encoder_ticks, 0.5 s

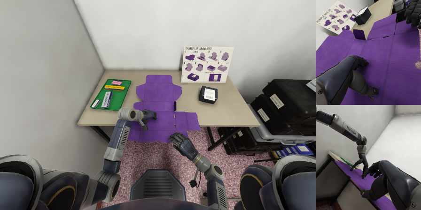R joints 15 -35 7 97 107 -71 -120, 309 -88 842, 58 58 -57, 41 40 82, 52, tips 15 13 124, 21 80 126, 4 80 125, -13 80 122, -28 82 109. L joints -6 10 -6 96 21 -75 -35, 453 58 816, 0 1 -100, -68 74 1, 83, tips 16 -2 125, 21 -99 126, 4 -101 124, -12 -97 121, -28 -98 106. Torso joints 605. Base. Head 0 52. Camera 104 -1 1460, 62 0 -79, 0 -100 0
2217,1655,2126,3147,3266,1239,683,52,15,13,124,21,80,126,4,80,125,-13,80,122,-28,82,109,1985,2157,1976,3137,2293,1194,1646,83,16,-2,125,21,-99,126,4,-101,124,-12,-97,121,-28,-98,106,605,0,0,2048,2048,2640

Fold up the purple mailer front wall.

2242,1758,2038,2987,3323,1246,585,52,15,13,124,21,80,126,4,80,125,-13,80,122,-28,82,109,1984,2158,1974,3118,2282,1187,1648,66,15,-6,126,21,-96,127,4,-94,126,-12,-98,122,-28,-98,105,604,0,0,2048,2049,2639
